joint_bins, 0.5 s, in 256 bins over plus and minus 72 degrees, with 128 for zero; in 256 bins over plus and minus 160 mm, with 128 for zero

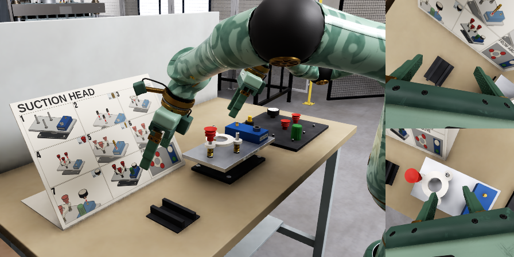R joints 75 2 -64 91 85 -116 -99, 522 79 177, 38 23 -90, 53 -85 0, 54. L joints -51 121 43 102 -118 65 45, 551 393 153, 37 12 -92, 31 -95 0, 110. Torso joints 312. Base. Camera 75 951 482, 52 -78 -35, -83 -56 0

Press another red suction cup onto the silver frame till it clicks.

120 160 130 159 134 120 151 125 128 128 128 128 128 128 128 255 128 128 128 128
